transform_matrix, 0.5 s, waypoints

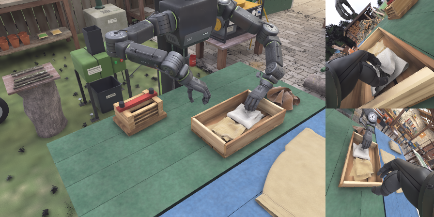R 500 -341 231, -1 0 -100, 57 82 0, 34, tips 12 17 104, 18 63 106, 3 63 105, -11 63 102, -24 65 92. L 529 -11 49, 0 -17 -98, 0 98 -17, 38, tips 13 -18 105, 17 -69 104, 4 -67 104, -10 -61 102, -23 -63 92. Base. Camera 1149 -941 858, -67 44 -60, 59 81 -6
right matrix: -0.822 0.569 -0.006 0.500 0.569 0.822 0.000 -0.341 0.005 -0.004 -1.000 0.231; gripper: 0.034; thumb: 0.012 0.017 0.104; index: 0.018 0.063 0.106; middle: 0.003 0.063 0.105; ring: -0.011 0.063 0.102; little: -0.024 0.065 0.092
left matrix: -1.000 0.001 0.000 0.529 0.001 0.985 -0.174 -0.011 0.000 -0.174 -0.985 0.049; gripper: 0.038; thumb: 0.013 -0.018 0.105; index: 0.017 -0.069 0.104; middle: 0.004 -0.067 0.104; ring: -0.010 -0.061 0.102; little: -0.023 -0.063 0.092
base: 0.000 0.000 0.000

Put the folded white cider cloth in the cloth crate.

right matrix: -0.822 0.569 -0.007 0.500 0.569 0.822 0.000 -0.341 0.006 -0.004 -1.000 0.231; index: 0.018 0.064 0.106
left matrix: -1.000 0.001 -0.001 0.529 0.002 0.988 -0.152 -0.008 0.001 -0.152 -0.988 0.063; gripper: 0.031; index: 0.017 -0.062 0.105; middle: 0.003 -0.062 0.105; little: -0.023 -0.065 0.092
